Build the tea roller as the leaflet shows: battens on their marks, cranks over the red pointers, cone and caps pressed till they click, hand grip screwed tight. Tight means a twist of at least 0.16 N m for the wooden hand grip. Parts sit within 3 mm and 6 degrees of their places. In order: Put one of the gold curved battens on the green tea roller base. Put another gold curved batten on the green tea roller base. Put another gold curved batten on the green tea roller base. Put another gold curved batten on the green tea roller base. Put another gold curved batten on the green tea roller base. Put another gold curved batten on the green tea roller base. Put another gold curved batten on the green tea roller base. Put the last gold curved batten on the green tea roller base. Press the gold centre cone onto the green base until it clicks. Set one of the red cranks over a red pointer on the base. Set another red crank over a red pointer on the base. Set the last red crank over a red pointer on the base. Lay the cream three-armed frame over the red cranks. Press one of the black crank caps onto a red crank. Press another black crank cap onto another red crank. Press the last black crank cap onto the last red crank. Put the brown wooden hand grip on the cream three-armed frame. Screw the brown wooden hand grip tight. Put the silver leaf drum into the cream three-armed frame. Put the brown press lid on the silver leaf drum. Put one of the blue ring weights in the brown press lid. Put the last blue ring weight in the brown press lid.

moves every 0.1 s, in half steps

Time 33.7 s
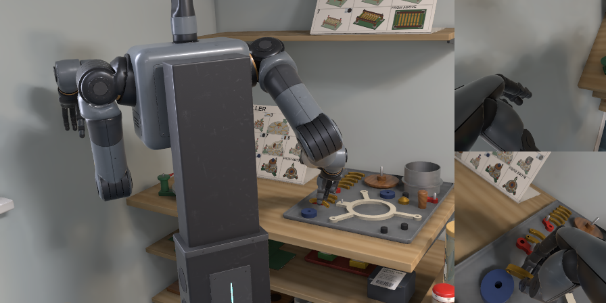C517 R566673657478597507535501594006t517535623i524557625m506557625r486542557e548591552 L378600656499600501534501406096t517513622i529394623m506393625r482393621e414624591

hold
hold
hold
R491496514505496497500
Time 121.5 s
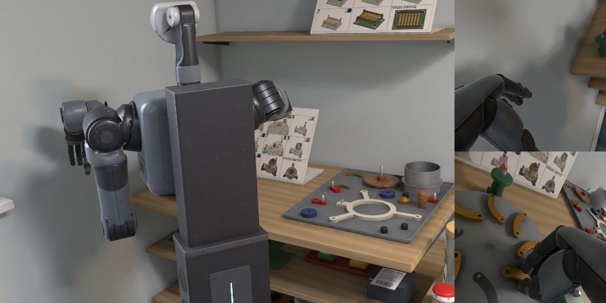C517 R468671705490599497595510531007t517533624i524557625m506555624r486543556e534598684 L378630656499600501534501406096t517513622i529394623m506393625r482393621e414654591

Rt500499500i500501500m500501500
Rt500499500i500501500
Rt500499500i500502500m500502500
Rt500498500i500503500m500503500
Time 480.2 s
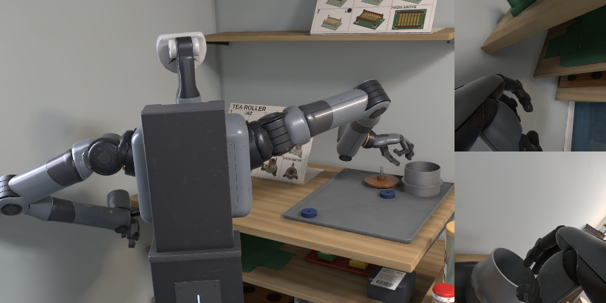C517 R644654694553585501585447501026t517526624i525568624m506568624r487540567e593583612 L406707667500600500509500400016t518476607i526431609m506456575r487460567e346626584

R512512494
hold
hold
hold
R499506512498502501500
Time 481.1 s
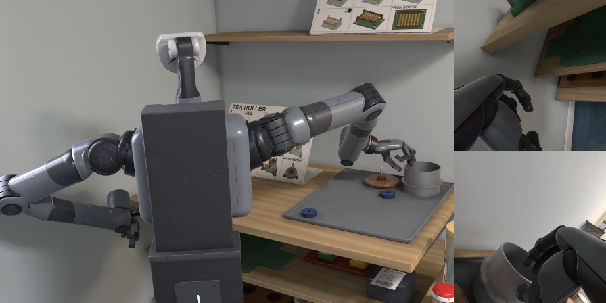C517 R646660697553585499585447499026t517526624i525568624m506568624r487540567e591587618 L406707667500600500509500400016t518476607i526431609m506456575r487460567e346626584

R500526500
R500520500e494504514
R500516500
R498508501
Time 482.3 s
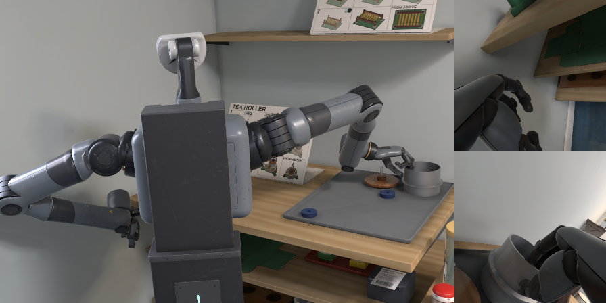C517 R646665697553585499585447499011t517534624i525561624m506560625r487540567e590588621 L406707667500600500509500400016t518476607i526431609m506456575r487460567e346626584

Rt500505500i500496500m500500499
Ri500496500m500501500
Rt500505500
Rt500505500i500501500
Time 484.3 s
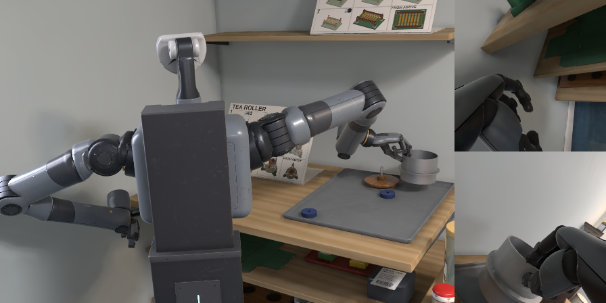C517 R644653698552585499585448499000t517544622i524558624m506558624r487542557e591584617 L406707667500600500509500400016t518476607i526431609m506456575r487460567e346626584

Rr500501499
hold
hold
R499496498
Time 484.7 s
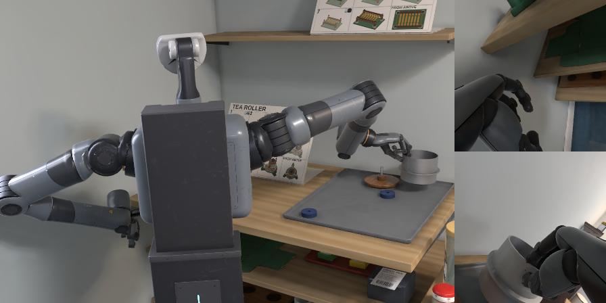C517 R644653698552585499585448499000t517544622i524558624m506558624r486543557e591584617 L406707667500600500509500400016t518476607i526431609m506456575r487460567e346626584

hold
hold
hold
R473462509501492497500
R447428520501486497500
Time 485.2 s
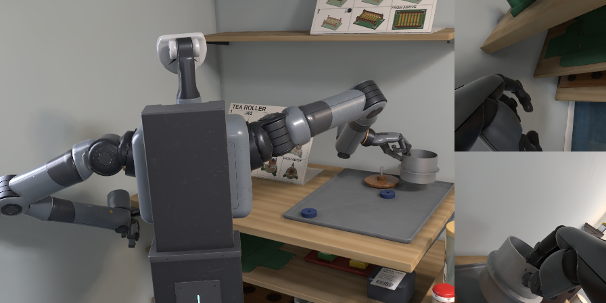C517 R642651698553585500585447501000t517544622i524558624m506558624r486543557e591583615 L406707668500600500509500400016t518476607i526431609m506456575r487460567e346626585

R430420527499480498500
R422430528499476498500
R416440529499472498500e502482481
R412450529500470500500e500480482
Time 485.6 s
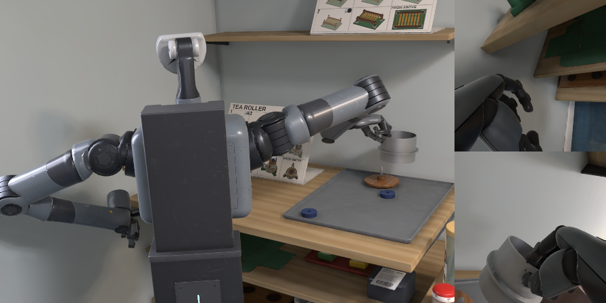C517 R626635705552585509583447516000t517544622i524558624m506558624r486543557e592579610 L406707667500600500509500400016t518476607i526431609m506456575r487460567e346626584

R408456527500468500500
R405460526500466500500
R405464524502466499500
R402470523502464499500
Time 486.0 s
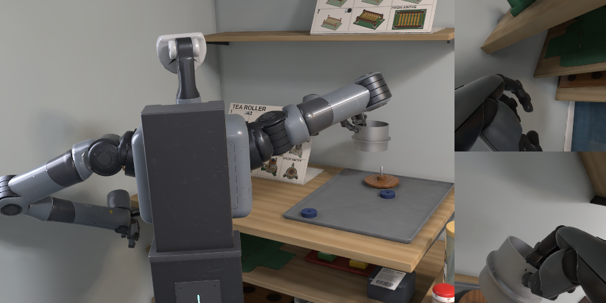C517 R605627711548585522577447536000t517544622i524557624m506558624r486543557e592577607 L406707667500600500509500400016t518476607i526431609m506456575r487460567e346626584

R400474520500464500500
R401476517500464500500
R401478517500462500500t505519491m500489494
R398482516500462500500e497490504
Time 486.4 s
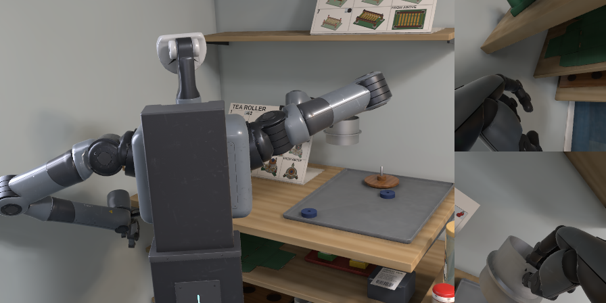C517 R583622716540585534564447556000t517544622i524558624m506558624r486543557e592576607 L406707667500600500509500400016t518476607i526431609m506456575r487460567e346626584

R398484512501462502500e495492507
R397486510501462502500e496492506
R399488509502462499500
R398490507502462499500
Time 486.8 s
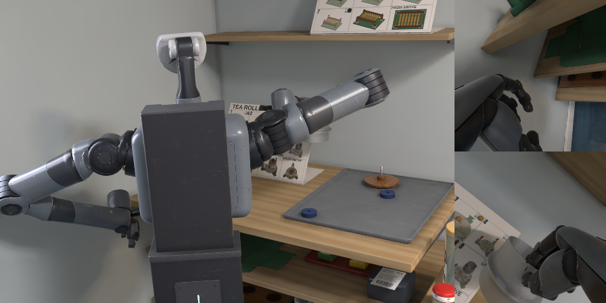C517 R560619719529585544545447572000t517544622i524558624m506558624r486543557e591574609 L406707667500600500509500400016t518476607i526431609m506456575r487460567e346626584

R399494505501460502500
R398494503501460502500
R399496500501460502500
R398500498501460502500e490492521
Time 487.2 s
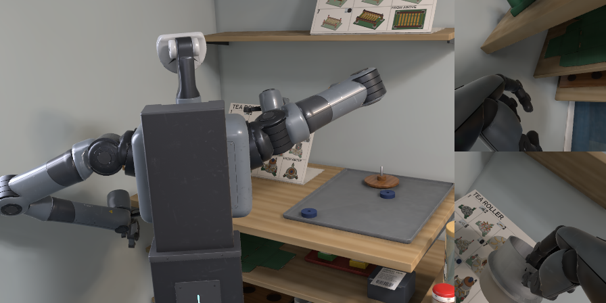C517 R537619720514585550522448582000t517544622i524558624m506558624r486543557e590574613 L406707667500600500509500400016t518476607i526431609m506456575r487460567e346626584

R399502496503460501500e486494525
R398502494503460501500e487496527
R400506493501460502500e486500530
R402510492501460502500e485502532
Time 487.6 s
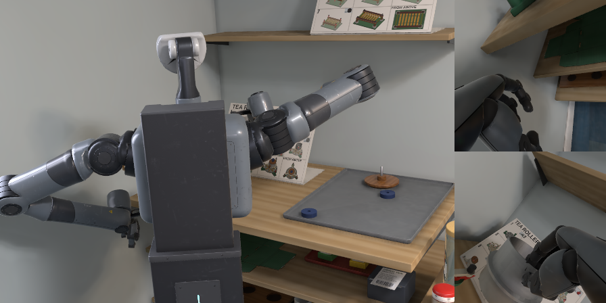C517 R514620719499585552496448585000t517544622i524558624m506558624r486543557e587573619 L406707667500600500509500400016t518476607i526431609m506456575r487460567e346626584

R402516489501460502500e482504536
R401520488501462502500
R405526486501462502500
R411536485501464502500
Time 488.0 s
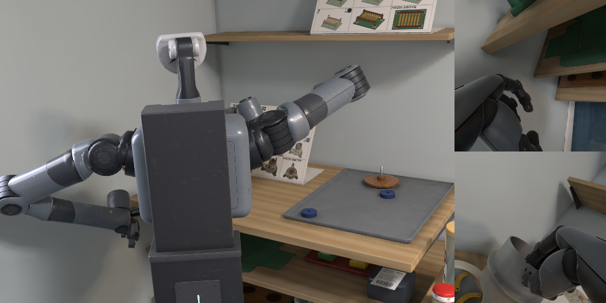C517 R491625716483585549472448581000t517544622i524558624m506557624r486543557e582575628 L406707667500600500509500400016t518476607i526431609m506456575r487460567e346626584

R427544488501472502500
R445548490501480502500e481528537
R467544492501488502500e487528527
R484534495e493526517
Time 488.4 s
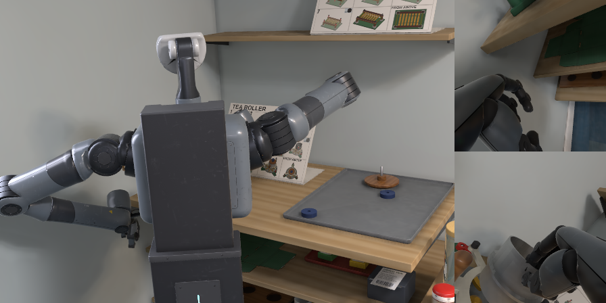C517 R478636714476586546459448575000t517544622i524558624m506558624r486543557e578580637 L406707667500600500509500400016t518476607i526431609m506456575r487460567e346626584

R495518498501498502500e497516508
Re500504500
R502498499503500501500
R501498497
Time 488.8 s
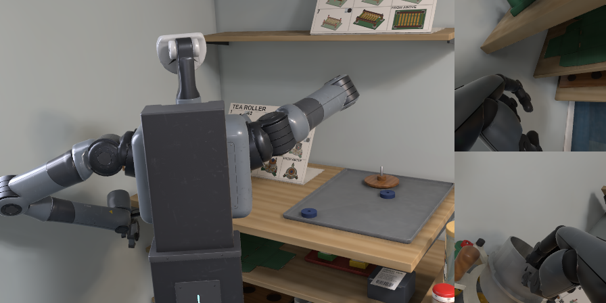C517 R478638714475585546458448574000t517544622i524558624m506557624r486543557e578582637 L406707667500600500509500400016t518476607i526431609m506456575r487460567e346627585

hold
R500498500502500504500
R502502499507500505500
R503506496512500505500
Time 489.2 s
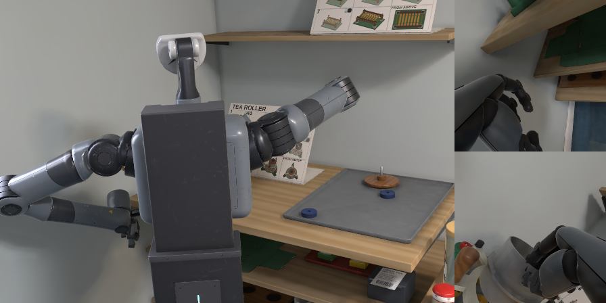C517 R477639714474584547459446573000t517544622i524558624m506557624r486543557e578584637 L406707667500600500509500400016t518476607i526431609m506456575r487460567e346626584

R503506496514500506500
R501506497517500507500
R501508497517500507500t503518491i499486494
R501508497514500506500
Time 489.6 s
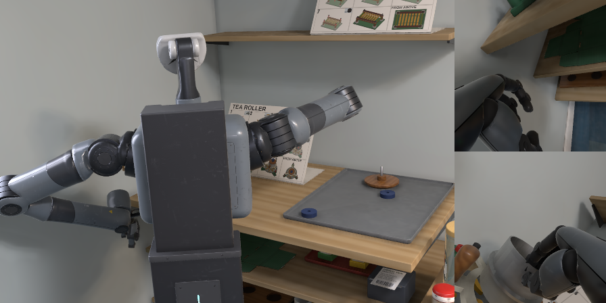C517 R478640714470577556462436567000t517544622i524558624m506557624r486543557e580591637 L406707667500600500509500400016t518476607i526431609m506456575r487460567e346626584

R501508497509500504500
R501510497
R501508497
R501506497
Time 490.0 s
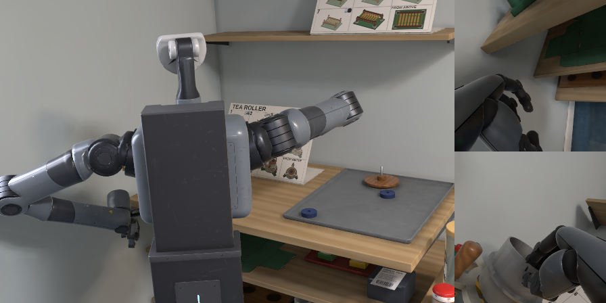C517 R478643714469574559463433565000t517543621i524557624m506557624r486543557e580594637 L406707667500600500509500400016t518476607i526431609m506456575r487460567e346626584

R504504494
R504500491e504496495
R505500488e504490495
R504500491500500500500e503492496
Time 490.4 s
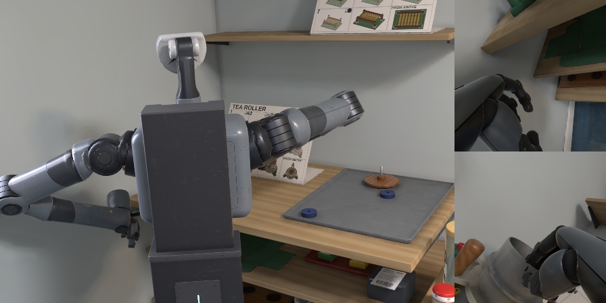C517 R479644712469574559463433565000t517543621i524557624m506557624r486543557e581593636 L406707667500600500509500400016t518476607i526431609m506456575r487460567e346626584

R502500495497500499500e499498498
R499498498495500498500
R498498501494500496500
R497498504494500496500
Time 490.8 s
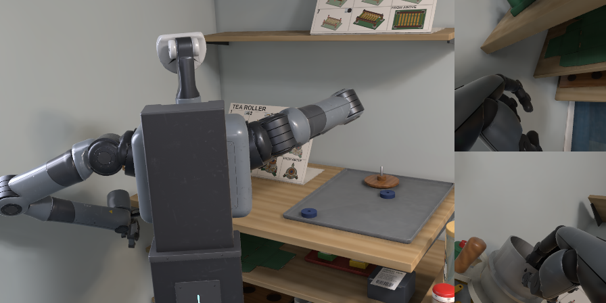C517 R479644712470577556462437567000t517543621i524557624m506557623r486543557e581592636 L406707667500600500509500400016t518476607i526431609m506456575r487460567e346626584

R497500504494500496500
R497502504494500496500
R497504504496500497500
R497506504
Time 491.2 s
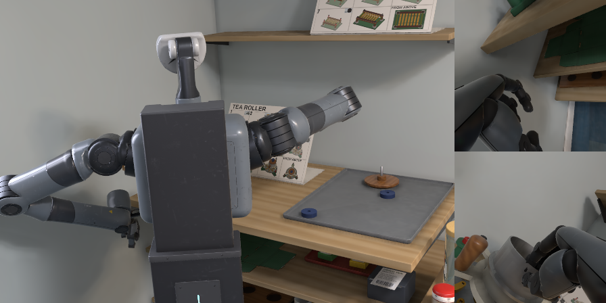C517 R478645713472581552460441570000t517543621i524557624m506557623r486543557e579591638 L406707667500600500509500400016t518476607i526431609m506456575r487460567e346626584

R497510504
R498512505
R497512504
R498512501
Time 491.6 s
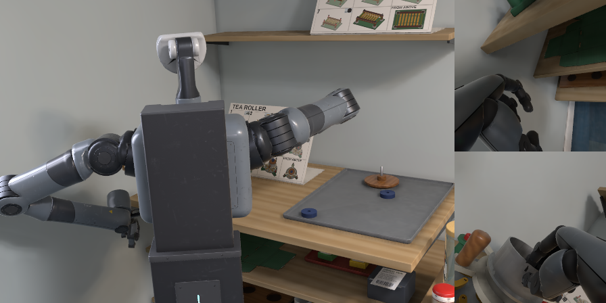C517 R478648714472581552460441570000t517543621i524557624m506557623r486543557e578593639 L406707667500600500509500400016t518476607i526431609m506456575r487460567e346626584

R500512500
R500510500
R500508500
R500508500
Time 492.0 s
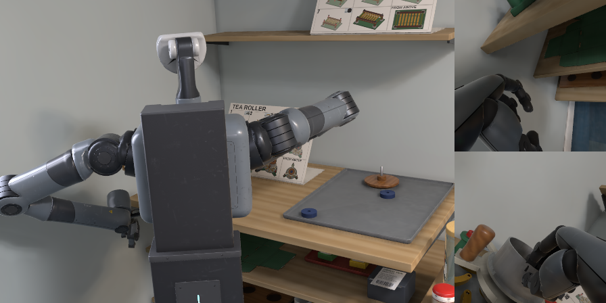C517 R478651714472581552460441570000t517543621i524557624m506557623r486543557e578595640 L406707667500600500509500400016t518476607i526431609m506456575r487460567e346626584

hold
R499500498
hold
hold
R498498501
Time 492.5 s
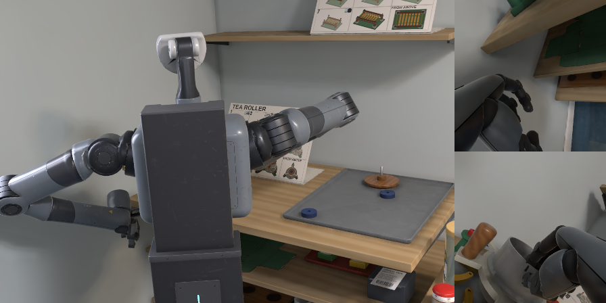C517 R477652714472581552460441570000t517543621i524557624m506557623r486543557e578595640 L406707667500600500509500400016t518476607i526431609m506456575r487460567e346626584

R496498502
R495498503t504518493
R496498505
R497498504
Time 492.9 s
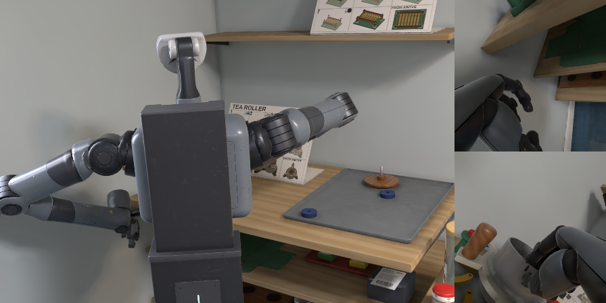C517 R477652715472581552460441570000t517543622i524557624m506557623r486543557e577595640 L406707667500600500509500400016t518476607i526431609m506456575r487460567e346626584

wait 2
R500498500
R502498499
R504498498
R504498495
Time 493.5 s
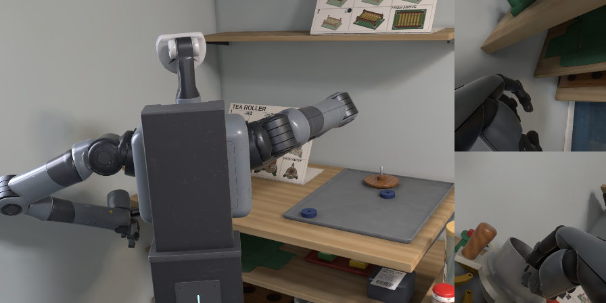C517 R477652715472581552460441570000t517543622i524557624m506557623r486543557e578595640 L406707667500600500509500400016t518476607i526431609m506456575r487460567e346626584

hold
hold
hold
hold
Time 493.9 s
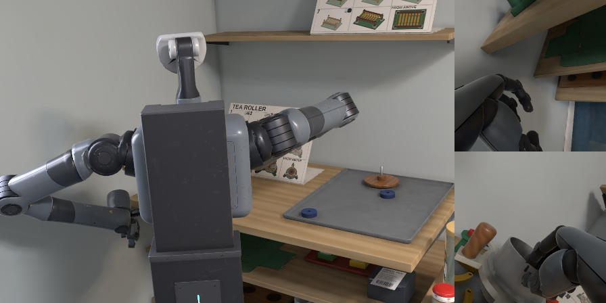C517 R477652714472581552460441570000t517543622i524557624m506557623r486543557e578595640 L406707667500600500509500400016t518476607i526431609m506456575r487460567e346626584

hold
R500500500
hold
hold
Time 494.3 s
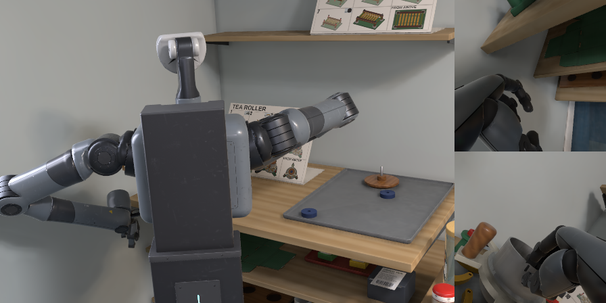C517 R477652715472581552460441570000t517543622i524557624m506557623r486543557e578595640 L406707667500600500509500400016t518476607i526431609m506456575r487460567e346626584

R502502499500500500500t503514494i499489496m500492496
Rt501505499i500496499m500497499
Rt500499500i500501500m500501500
Rt500498500
Rt500498500i500501499m500501499
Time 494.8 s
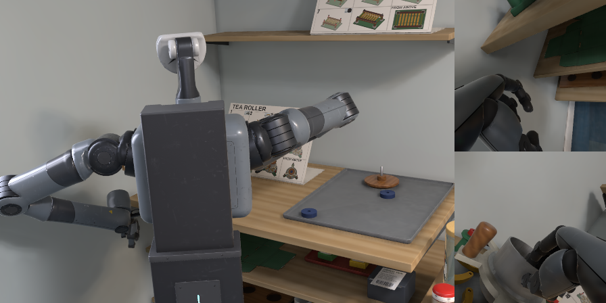C517 R477652714472581552460441570002t517542622i525560625m506560624r486543557e578595640 L406707667500600500509500400016t518476607i526431609m506456575r487460567e346626584

Rt500497500i500501499m500501499
Rt500491501i500505500m500505500r500499502
R500498500t500484501i501510500m500511500r500499505
Ri501508501r500498506
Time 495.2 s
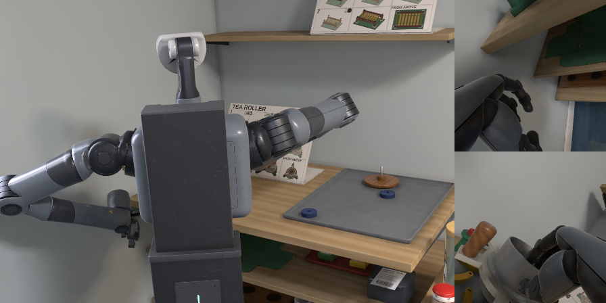C517 R478652714472581552460441570020t517531623i525567624m506567624r487542560e578596640 L406707667500600500509500400016t518476607i526431609m506456575r487460567e346626584

Rt500492500i500503500m500504500r500498506
R500496500499500498500r500499505
R498484501494500496500m500498501e493472504
R503468501486500494500t500500501r500500502
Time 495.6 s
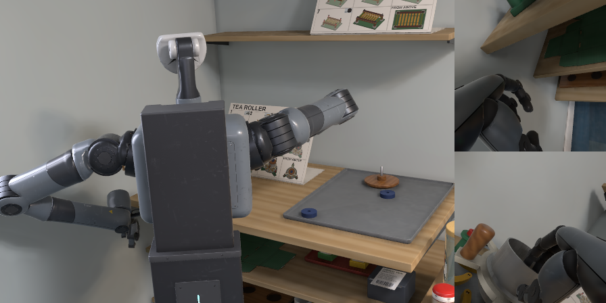C517 R477650715474583549459444572026t517526623i525568624m506569624r487540566e578593640 L406707667500600500509500400016t518476607i526431609m506456575r487460567e346626584

R520458503476502488500
R543456505466506486500t500496500i500504500m500504500r500500501
R573468506459516485500t500492500i501508500m500508500
R596484507454524485500e490400463
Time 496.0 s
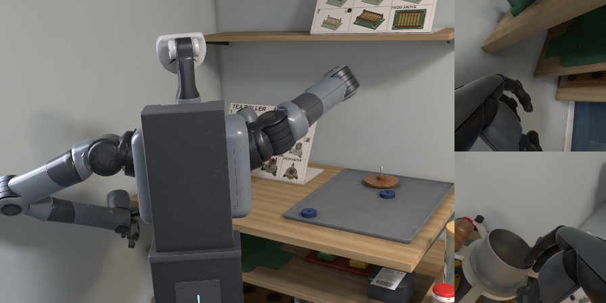C517 R490642715486595527461470587036t517521624i526573624m506574625r487540567e577575635 L406707667500600500509500400016t518476607i526431609m506456575r487460567e346626584

R606496509457530486500e489418465
R606500509461532486500e500460473
R607506506469530487500e514492475
R607510503478530489500e520504474
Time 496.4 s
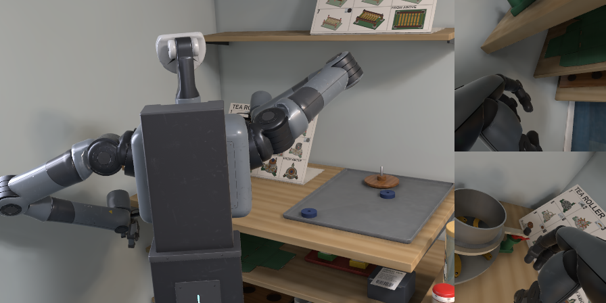C517 R513643716497600503481496598042t517518624i526576624m506576625r487540567e578565628 L406707667500600500509500400016t518476607i526431609m506456575r487460567e346626584

R609512503489530492500e524506468
R609512503496528497500e532520461
R607512503499526498500e535528459
R610514504499526498500
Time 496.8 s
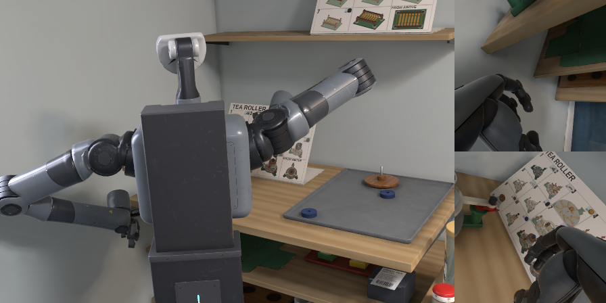C517 R537645716499600500502500600042t517518624i526576624m506576625r487540567e585569620 L406706667500600500509500400016t518476607i526431609m506456575r487460567e346626584

R610516504499524498500
R607516503499522498500
R606516502500520500500
R606516502500518500500
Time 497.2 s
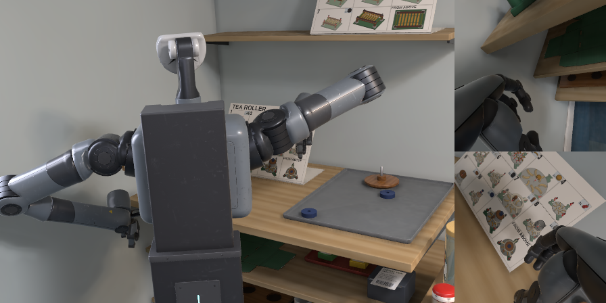C517 R561649717499600500518500598042t517518624i526576624m506576625r487540567e589573612 L406707667500600500509500400016t518476607i526431609m506456575r487460567e346626584

R606518502500514500500
R607520503501512497500
R607520503501508497500
R605520503500506500500
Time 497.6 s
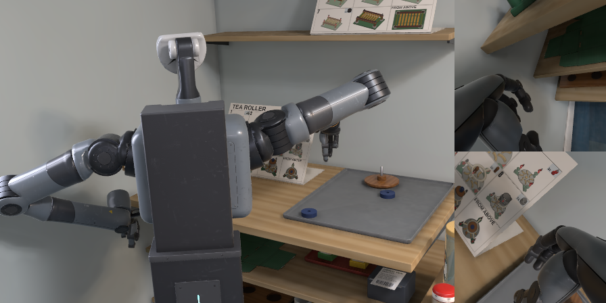C517 R585653717499600500525500597042t517518624i526576624m506576625r487540567e592575608 L406707667500600500509500400016t518476607i526431609m506456575r487460567e346626584

R606520502
R606522502
R605524503
R606524504
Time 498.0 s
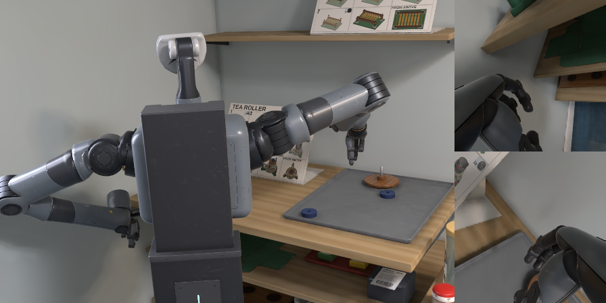C517 R608659718498600499526501597042t517518624i526576624m506576625r487540567e592577610 L406707667500600500509500400016t518476607i526431609m506456575r487460567e346626584

R606526504501500497500e491510536
R605530503
R593530502
R577532501
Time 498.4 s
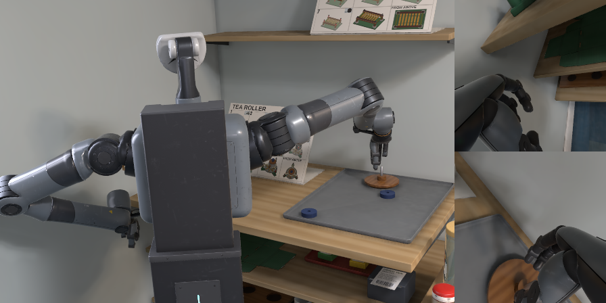C517 R629665718499600500526501597042t517518624i526576624m506576625r487540567e590582618 L406707667500600500509500400016t518476607i526431609m506456575r487460567e346626584

R555530501
R532526501
R513514500
R504504500
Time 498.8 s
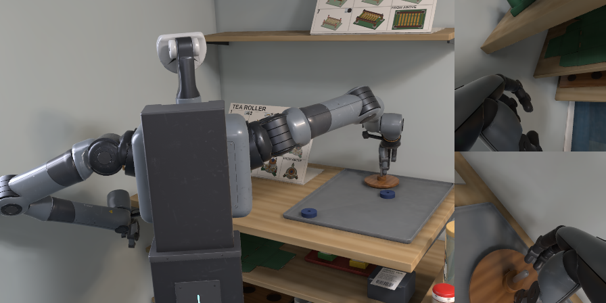C517 R635670718499600500526501597042t517518624i526576624m506576625r487540567e589589623 L406707667500600500509500400016t518476607i526431609m506456575r487460567e346626584

R500498500502500499500
hold
R500500500
R498502501
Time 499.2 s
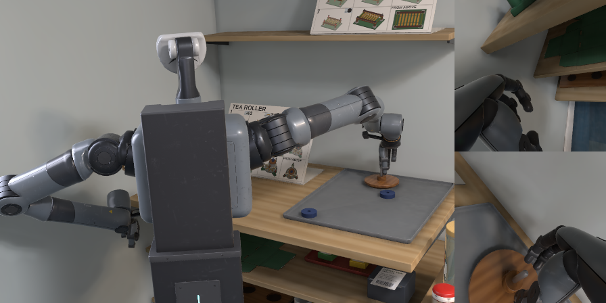C517 R635670719499600500526500597042t517518624i526576624m506576625r487540567e589589623 L406707667500600500509500400016t518476607i526431609m506456575r487460567e346626584

R489504501499502498500
R479508499
R484516499
R495522498
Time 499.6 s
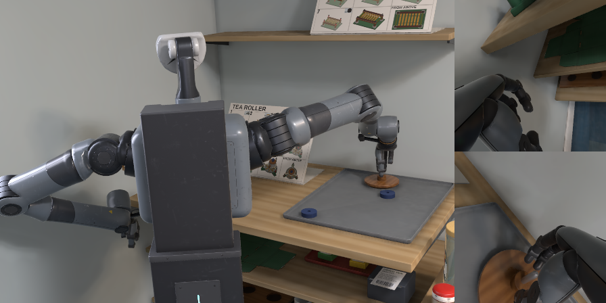C517 R632672719500600500527500596042t517518624i526576624m506576625r487540567e589588623 L406707667500600500509500400016t518476607i526431609m506456575r487460567e346626584

R500522500
R500518500
hold
R500500500
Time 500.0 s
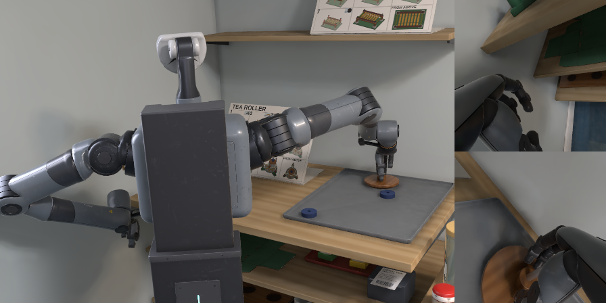C517 R632675719500600500527500596042t517518624i526576624m506576625r487540567e589590624 L406707667500600500509500400016t518476607i526431609m506456575r487460567e346626584

Rt500504500i500498500m500497500
Rt500506500i500496500m500495500
Rt500506500m500495500
Rt500505500i500496500m500495500
